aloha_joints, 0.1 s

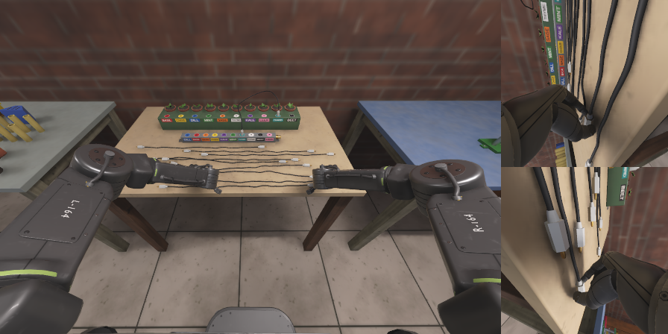R joints 80 35 -125 75 27 -65 65, 611 -359 811, 0 -71 -71, 100 0 0, 10, tips 12 24 104, 12 56 106, 5 37 63, -9 34 56, -18 33 50. L joints 83 22 -130 74 35 -72 71, 609 263 810, 0 71 -71, -100 0 0, 9, tips 12 -24 104, 12 -56 106, 5 -36 62, -9 -34 55, -18 -33 50. Torso joints 738. Base. Camera 134 0 1408, 68 1 -73, 1 -100 0
[1.440, 0.380, -2.264, 1.300, 0.613, -1.254, 1.237, 0.12, 0.012, -0.024, 0.104, 0.012, -0.056, 0.106, 0.005, -0.036, 0.062, -0.009, -0.034, 0.055, -0.018, -0.033, 0.050, 1.398, 0.616, -2.176, 1.312, 0.463, -1.128, 1.133, 0.12, 0.012, 0.024, 0.104, 0.012, 0.056, 0.106, 0.005, 0.037, 0.063, -0.009, 0.034, 0.056, -0.018, 0.033, 0.050, 0.738, 0.000, 0.000, 0.000]

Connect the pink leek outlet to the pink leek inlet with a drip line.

[1.441, 0.381, -2.263, 1.302, 0.615, -1.255, 1.235, 0.03, 0.013, -0.028, 0.105, 0.013, -0.049, 0.106, 0.005, -0.037, 0.061, -0.009, -0.034, 0.055, -0.018, -0.033, 0.049, 1.398, 0.617, -2.177, 1.312, 0.466, -1.126, 1.130, 0.00, 0.012, 0.028, 0.104, 0.013, 0.047, 0.105, 0.005, 0.037, 0.063, -0.009, 0.034, 0.055, -0.018, 0.033, 0.050, 0.738, 0.000, 0.000, 0.000]
